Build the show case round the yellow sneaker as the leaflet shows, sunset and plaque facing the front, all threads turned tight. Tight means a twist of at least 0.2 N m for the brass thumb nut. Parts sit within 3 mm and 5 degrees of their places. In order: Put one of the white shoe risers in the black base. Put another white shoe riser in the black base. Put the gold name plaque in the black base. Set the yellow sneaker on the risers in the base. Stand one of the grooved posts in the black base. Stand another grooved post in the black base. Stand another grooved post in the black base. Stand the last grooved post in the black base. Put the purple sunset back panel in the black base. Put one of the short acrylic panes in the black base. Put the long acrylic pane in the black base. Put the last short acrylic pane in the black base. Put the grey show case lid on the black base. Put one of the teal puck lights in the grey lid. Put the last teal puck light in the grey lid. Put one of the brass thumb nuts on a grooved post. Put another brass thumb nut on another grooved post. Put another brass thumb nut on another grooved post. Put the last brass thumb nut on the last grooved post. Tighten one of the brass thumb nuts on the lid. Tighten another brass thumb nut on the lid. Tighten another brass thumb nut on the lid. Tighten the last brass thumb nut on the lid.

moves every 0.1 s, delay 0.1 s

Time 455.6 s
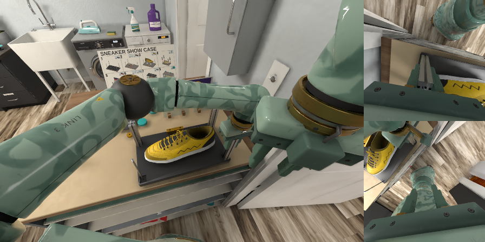C547 R535561279500600500595500468038e607511274 L542612321500600500403500474031e471547310 E509547

hold
L501498499
L501494499
L500488499
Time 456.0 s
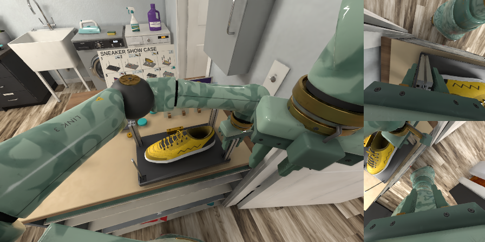C547 R535561279500600500595500468038e607511274 L542612321500600500403500474038e471547310 E509547

L499477500
L499465500
L500456499
L496452499500500500506
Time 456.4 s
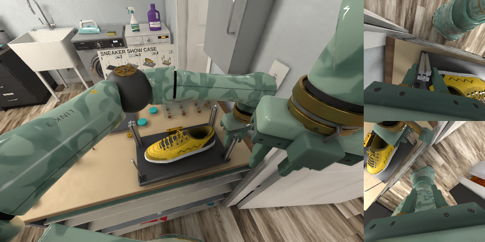C547 R535561279500600500595500468038e607511274 L542600321500600500403500474038e470538311 E509547

L482458500
L465469500
L454482501
L449492501
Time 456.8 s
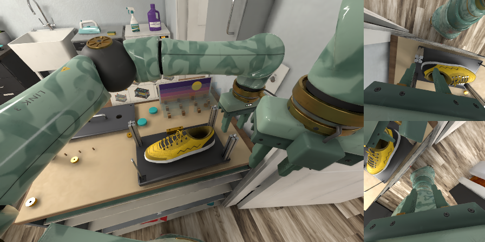C547 R535561279500600500595500468038e607511274 L535585321500600501403501474044e462530314 E509547

L447499500499500501500e448492507
L447501500e448496504
L447502500e450500501
L446504501
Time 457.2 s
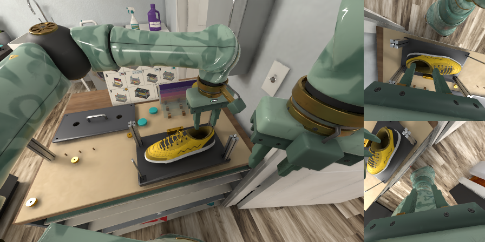C547 R535561279500600500595500468038e607511274 L512583321500600501403501474044e440527317 E509547

L446503501
L447503500
L447503500
L446504500
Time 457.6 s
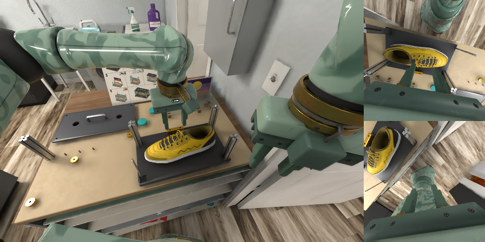C547 R535561279500600500595500468038e608511274 L487584322500600500403501474044e412529313 E509547

L446504500
L446503501
L446503501
L446503500
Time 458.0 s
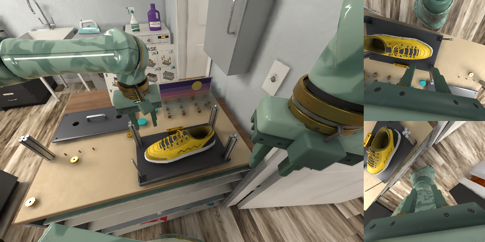C547 R535561279500600500595500468038e608511274 L464585322500600500403500474044e391532302 E509547

L446504500
L446504500
L447503500
L447503501
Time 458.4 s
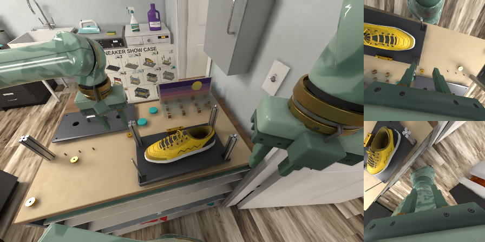C547 R535561279500600500595500468038e608511274 L441586323500600500403500474044e375536287 E509547

L447503501
L447503500
L447502500
L447502501
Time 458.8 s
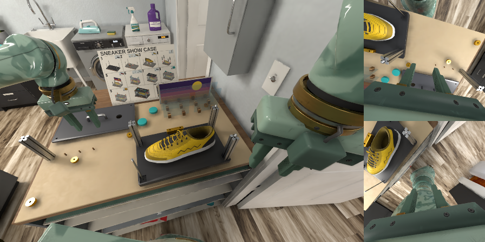C547 R535561279500600500595500468038e608511274 L421587323500600500403500475044e368538274 E509547

L447503500500501501500
L447502500
L448502500
L449502500
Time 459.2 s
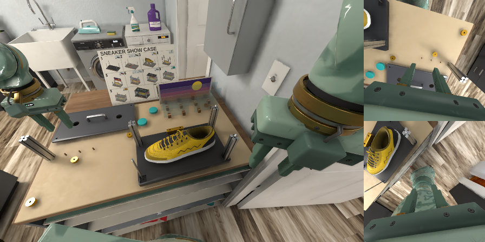C547 R535561279500600500595500468038e608511274 L395588324500600500403500475044e362540258 E509547

L448502501
L448502501
L451504500
L456506501
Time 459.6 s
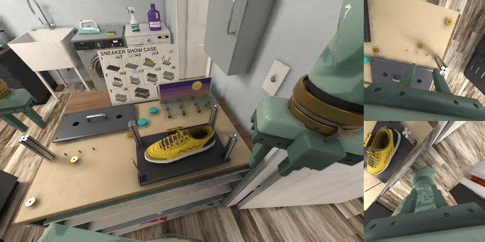C547 R535561279500600500595500468038e608511274 L372589324500600499403500475044e361540252 E509547

L465509501
L475512500
L487513500
L495511501
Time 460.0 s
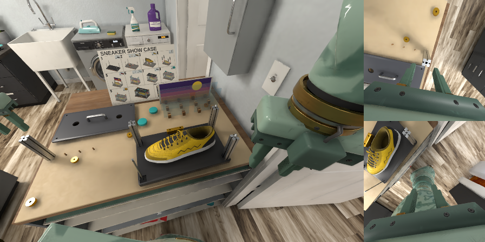C547 R535561279500600500595500468038e608511274 L359593324500600499403500475044e361540252 E509547

L500507501
L500503500
hold
hold
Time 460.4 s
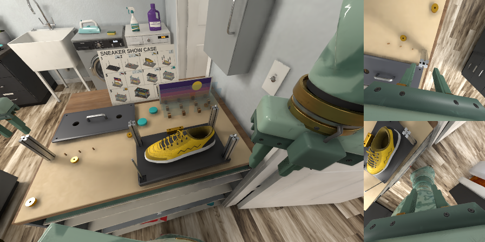C547 R535561279500600500595500468038e607511274 L358597324500600500403500475044e360540252 E509547

hold
L502504499
L503510498
L503519497
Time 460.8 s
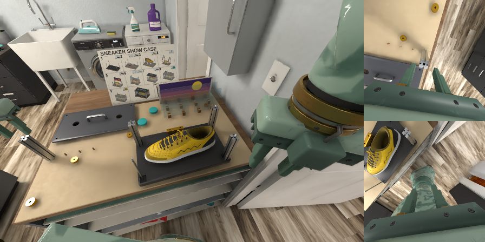C547 R535561279500600500595500468038e607511274 L358598324500600500403500475044e360540252 E509547

L502526497
L502528497
L501526499
L500522500
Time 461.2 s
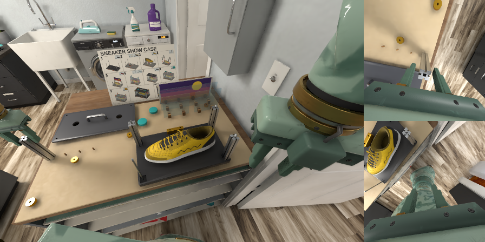C547 R535561279500600500595500468038e608511274 L359611323500600499403500475044e361541252 E509547

L500517499
L500511499
L500506500501500500460
L500501500500500500460
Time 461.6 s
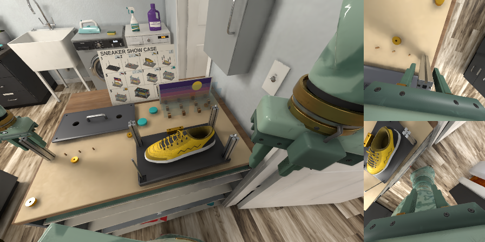C547 R535560279500600500595500468038e608511274 L359616323500600500403500475044e361541253 E509547

L500498500500500500467
hold
hold
hold
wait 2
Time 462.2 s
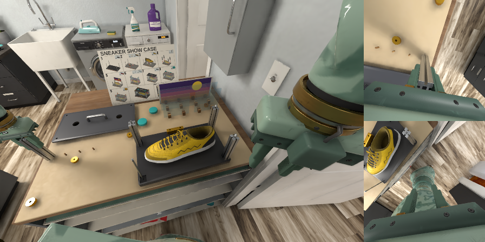C547 R535561279500600500595500468038e608511274 L359616323500600500403500475024e361541253 E509547

L500493499
L501485499
L503474499
L507464498
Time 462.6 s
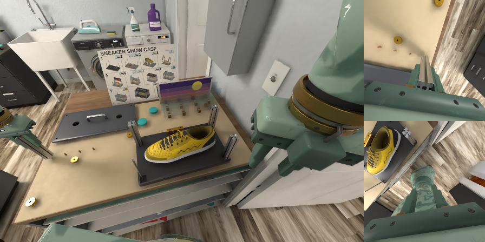C547 R535561279500600500595500468038e608511274 L360612323500600500403500475024e361541253 E509547

L517458496
L529459493
L539464490
L545469489
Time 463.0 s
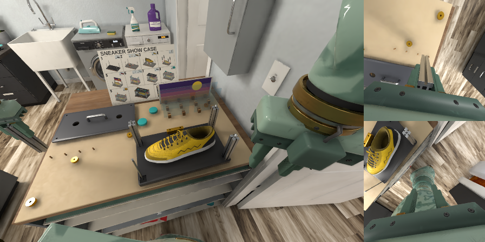C547 R535561279500600500595500468038e608511274 L368594321499600501403500475024e360539249 E509547

L549475489
L551479489
L552482488
L553484487
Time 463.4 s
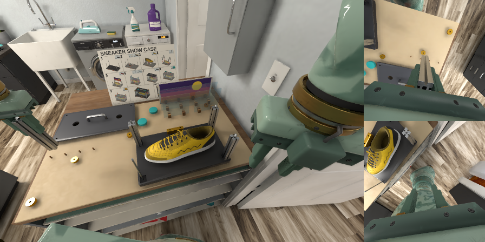C547 R535561279500600500595500468038e607511274 L389584316499600501403499475024e360538249 E509547

L553485487
L553485487499499499500
L554485487
L553484487e511498538
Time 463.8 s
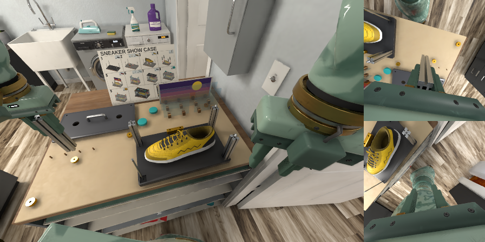C547 R535561279500600500595500468038e607511274 L412577311499600501403499474024e362538258 E509547

L553484487e515494542
L553484487e520490545
L554485487
L554484487
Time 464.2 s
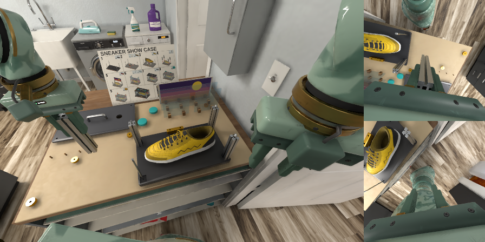C547 R535561279500600500595500468038e607511274 L434571305499600501403499474024e368536276 E509547

L551485487
L547488488
L540496490
L532503492
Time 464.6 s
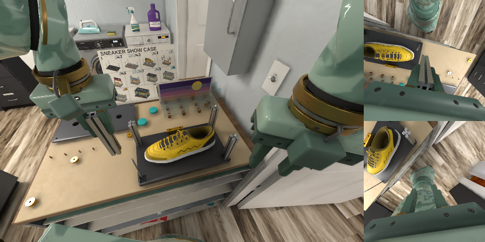C547 R535560279500600500595500468038e607511274 L455565300499600501403499474024e383528295 E509547

L519508495
L508510497
L502507498
L500503499
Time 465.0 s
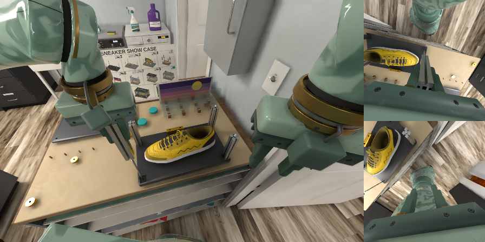C547 R535560279500600500595500468038e607511274 L461569299500600500403500474024e391528301 E509547

hold
hold
hold
L500500499
L500502500
